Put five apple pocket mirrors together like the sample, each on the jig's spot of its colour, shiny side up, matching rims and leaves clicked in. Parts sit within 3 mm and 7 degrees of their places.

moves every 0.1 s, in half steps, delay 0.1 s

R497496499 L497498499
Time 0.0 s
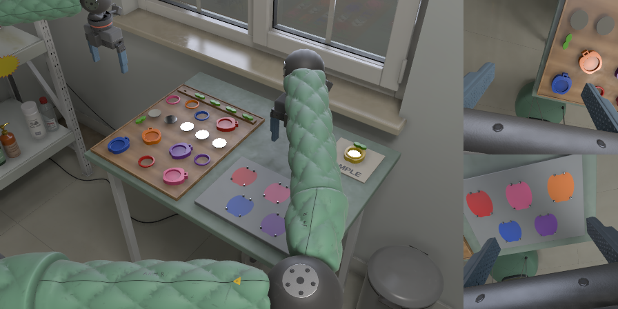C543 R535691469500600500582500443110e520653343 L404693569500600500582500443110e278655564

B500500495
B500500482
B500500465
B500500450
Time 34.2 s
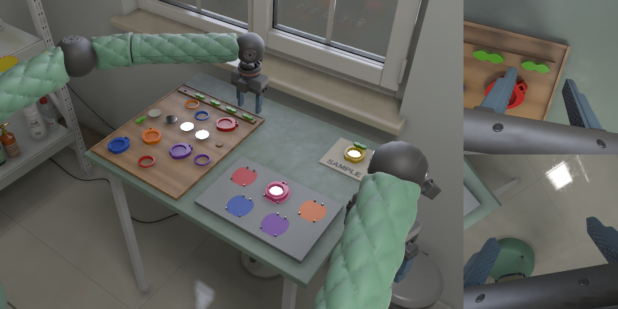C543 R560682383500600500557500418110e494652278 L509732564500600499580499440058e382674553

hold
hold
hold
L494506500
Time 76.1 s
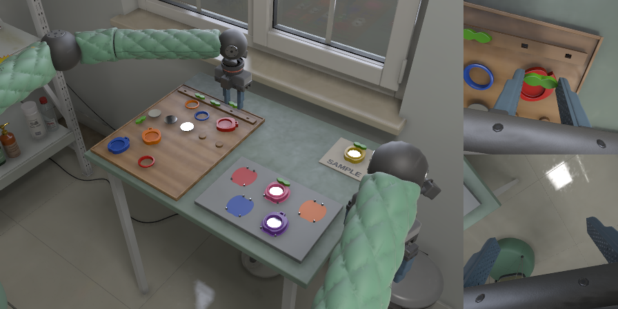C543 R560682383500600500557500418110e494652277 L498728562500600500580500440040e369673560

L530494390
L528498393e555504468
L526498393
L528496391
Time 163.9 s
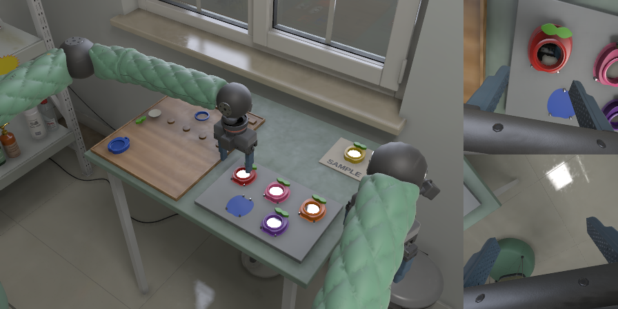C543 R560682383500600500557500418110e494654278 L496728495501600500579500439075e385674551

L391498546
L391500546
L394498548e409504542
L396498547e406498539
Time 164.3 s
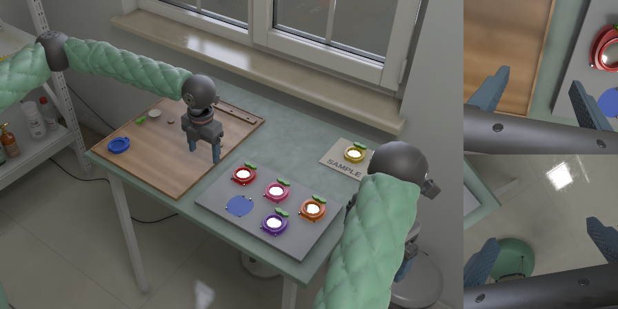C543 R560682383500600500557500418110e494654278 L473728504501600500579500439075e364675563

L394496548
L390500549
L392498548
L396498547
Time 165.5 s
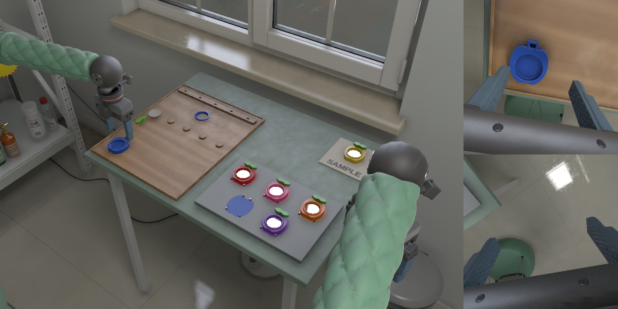C543 R560682383500600500557500418110e494653278 L409730533500600500579500439075e292675575

L489516504
hold
L498498501
hold
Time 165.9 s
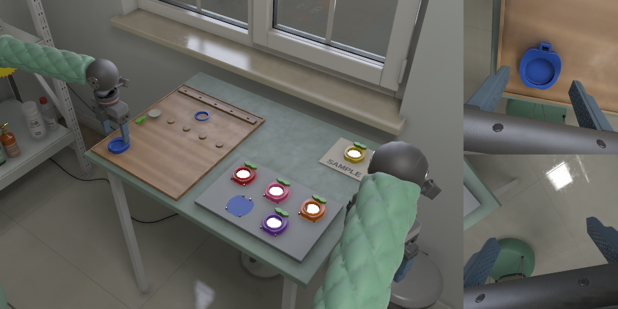C543 R561682383500600500557500418110e494653278 L407733534500600500579500439075e287677574

L498500501
L498512501
L498526501500498500500
L498534501
L498532501
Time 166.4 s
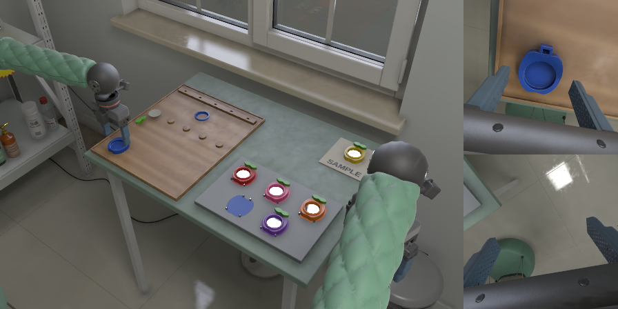C543 R560682383500600500557500418110e494653278 L407737534500600500580500440075e287678574

L497526499
L497520499
hold
hold
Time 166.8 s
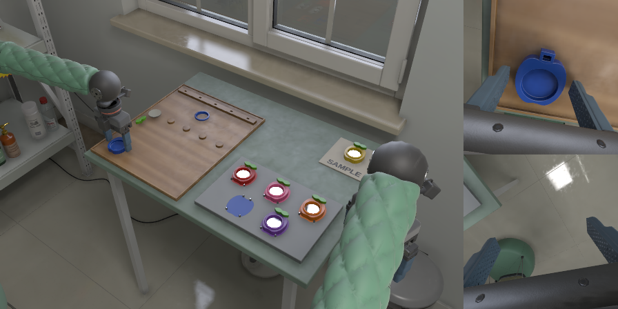C543 R560682383500600500557500418110e494653278 L407743534500600500580500440075e287680574

hold
L498498501500500500479
hold
hold
L497498499
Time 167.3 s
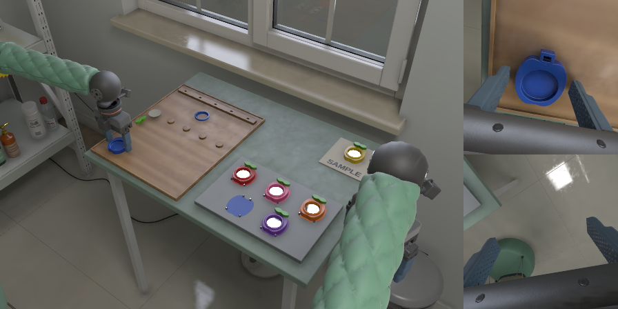C543 R560682383500600500557500418110e494653278 L407743534500600500580500440065e287680574

hold
hold
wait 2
L501470497
L510442492e525478504
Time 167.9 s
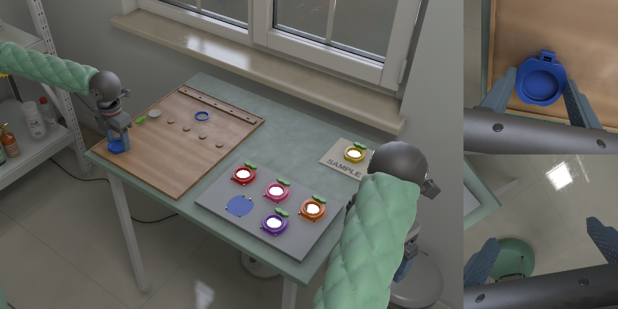C543 R560682383500600500557500418110e494653278 L407743534500600500580500440059e287680574

L532428476
L554434460
L575452447
L585478439
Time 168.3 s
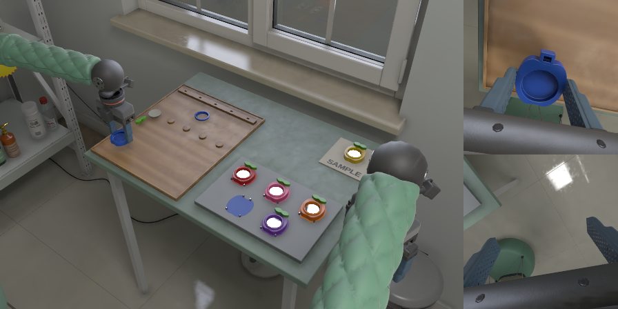C543 R560682383500600500557500418110e494653278 L414730530500600500580500440059e296676576

L588492437e626498498
L586496438
L586496438
L586496436
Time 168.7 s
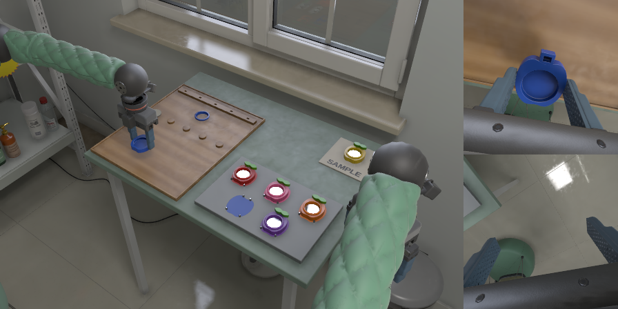C543 R561683383500600500557500418110e494654278 L432728517499600500580501440059e321675575

L588498436
L588498437e617502470
L588498437e612500468
Re506500513 L586496438e611502461
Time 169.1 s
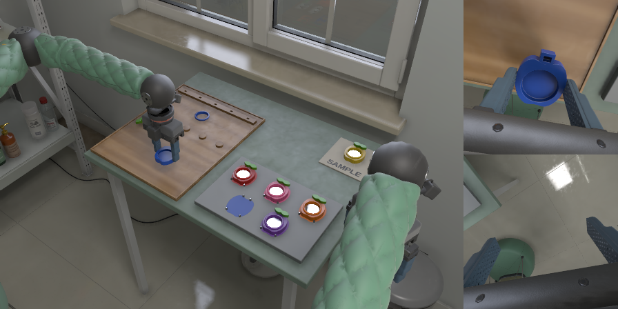C543 R561682383500600500557500418110e494653278 L451728503499600500580501440059e345675570

L586500438e609512456
L588492437499498498500e604502453
L586500436e604506447
L586498438e602506441
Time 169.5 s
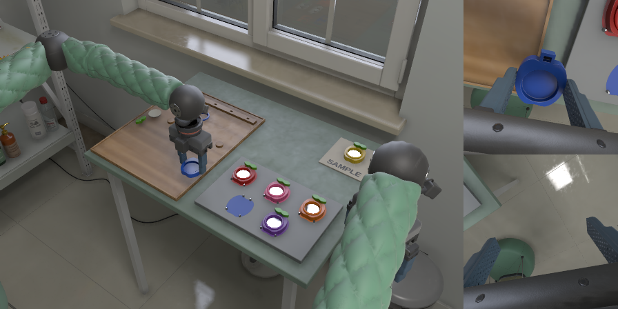C543 R561682383500600500557500418110e494653278 L471727490499600500580501440059e367674562

Re506494511 L587496440e597504437
L586502438e594510436
L578516443e584522437
L570522450e573520441
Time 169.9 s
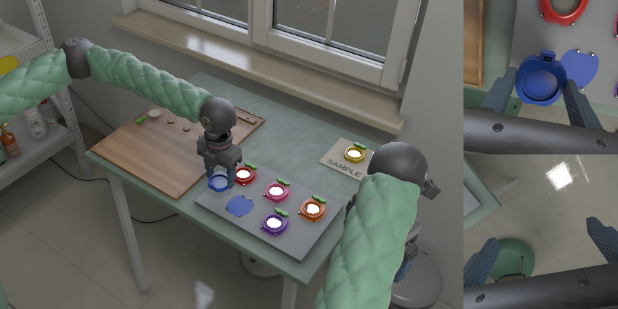C543 R560683383500600500557500418110e494653278 L490728477499600500580501441059e387675550

L542532468e551522457
L517530488
L502516499
hold
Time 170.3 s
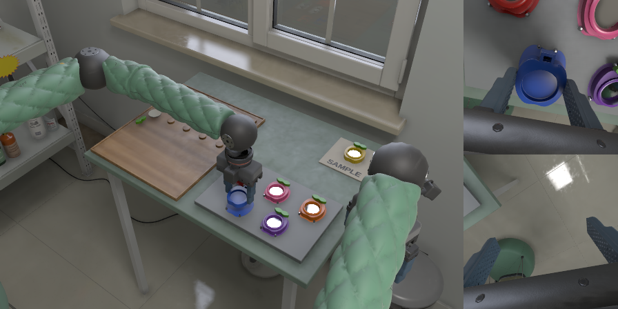C543 R561683383500600500557500418110e494653278 L500734469499600500580500441059e396678542

hold
hold
L497502499500502500500
L497508499
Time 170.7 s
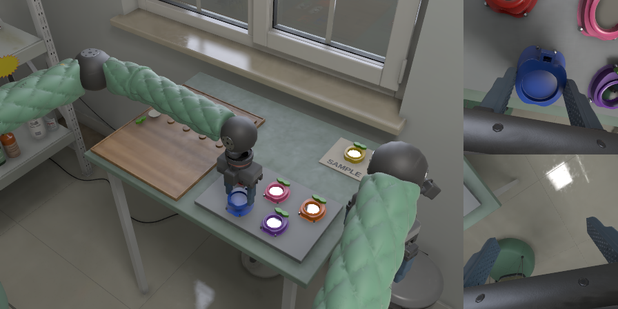C543 R560682383500600500557500418110e494653278 L500735469500600500580500440059e396678542

L498516501
L498522501
L496520501
L496514501
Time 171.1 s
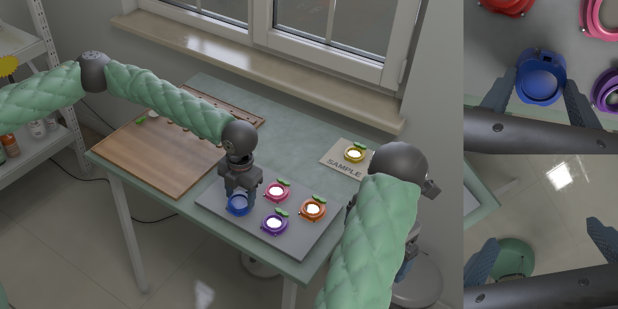C543 R560682383500600500557500418110e494653278 L501739469500600500580500440059e396680542

L498508501
L497502499
hold
hold
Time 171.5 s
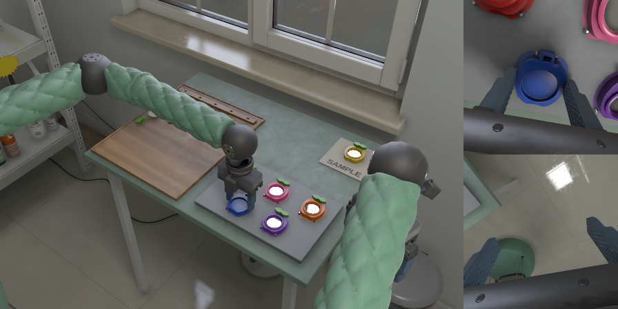C543 R560682383500600500557500418110e494653278 L500741469500600500580500440059e396682541

L498498501500500500510
L498498501500500500508
hold
hold
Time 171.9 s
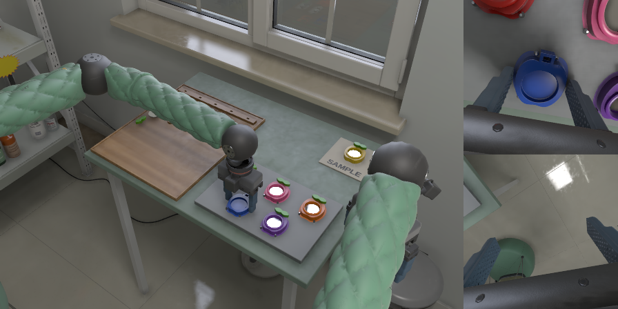C543 R561682383500600500557500418110e494653278 L501741469500600500580500440067e396682541

L496492501
L493470505
L488446513
L473436537e478472521
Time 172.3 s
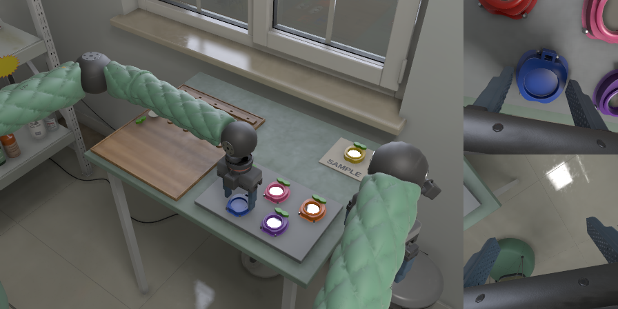C543 R561682383500600500557500418110e494653278 L500737470500600500580500440067e396681542

L458442561e457472536
L444460583e442486546
L440482589e432498549
L440492589
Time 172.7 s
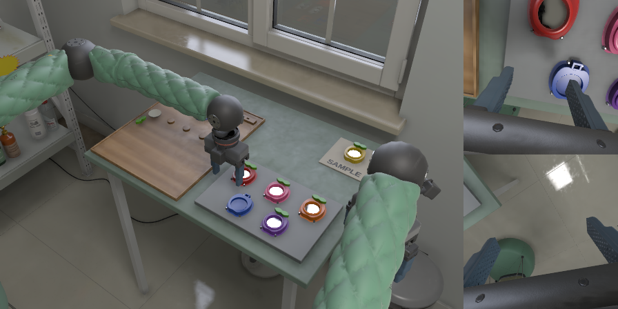C543 R560682383500600500557500418110e494653278 L491728483500600500580500440067e386675550

L438496589
L438496589
L438498589e427504538
L437498592e423502535
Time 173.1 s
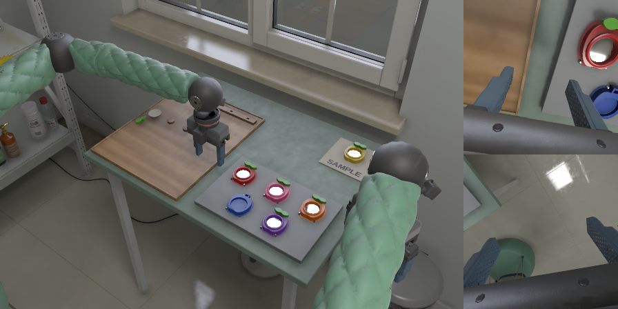C543 R561682383500600500557500418110e494653278 L478728502500600500580500440067e369675561

L438496589500502500500e426504532
L439498591e425504528
L437500592
L438496589
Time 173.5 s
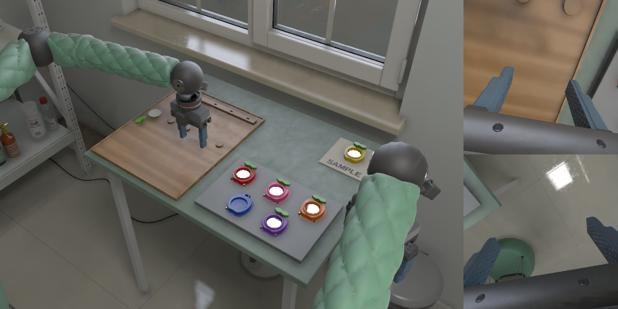C543 R560682383500600500557500418110e494654278 L465728522500600500579500439067e350675569

L437498587
L440498589e431500515
L439498591e432500513
L437496592e432500511
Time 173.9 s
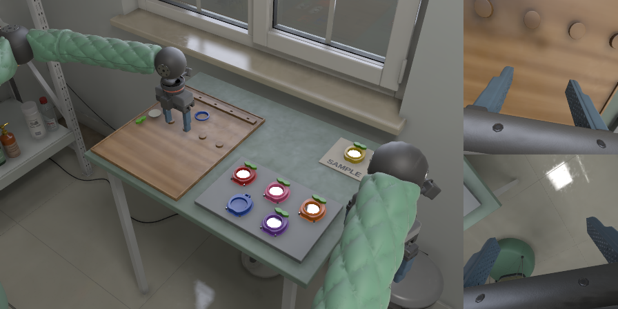C543 R560682383500600500557500418110e494653278 L453727541500600500579500439067e332675573

L438500589e438504509
L439496591
L438500589
L442508584
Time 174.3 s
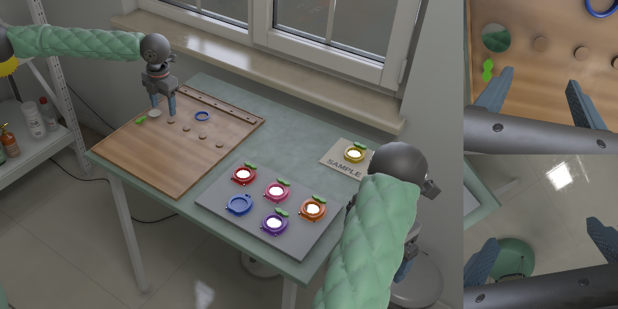C543 R561682383500600500557500418110e494654278 L440728560500600500579500439067e316675576

L451518572e460506501
L466524548
L479524526
L494514508
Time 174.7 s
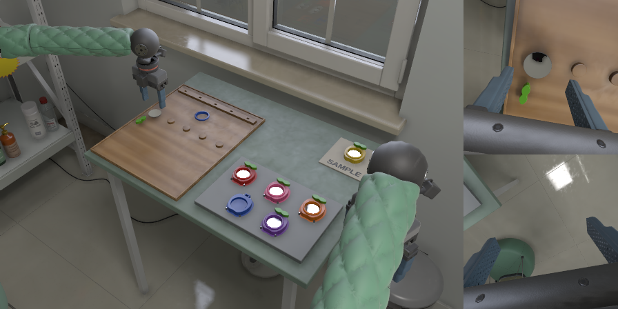C543 R560682383500600500557500418110e494654278 L431732573500600500579500439067e304676576

hold
hold
hold
L495510498500500500492
L495524498
